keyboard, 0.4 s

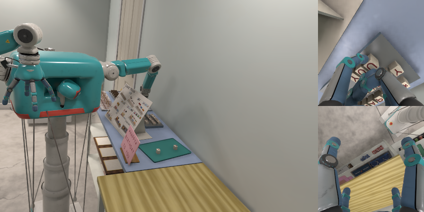R -389 317 763, 0 100 0, 81 0 58, 126, tips 0 -73 123, 72 0 123, 0 72 123, -72 0 123. L -26 719 1756, 0 100 0, -42 0 91, 0, tips 0 -24 79, 15 0 125, 0 5 97, -15 0 125. Base. Camera 759, 5 34 94, 99 -15 0

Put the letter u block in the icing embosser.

L> f8 index 13 0 5 ring -11 0 4
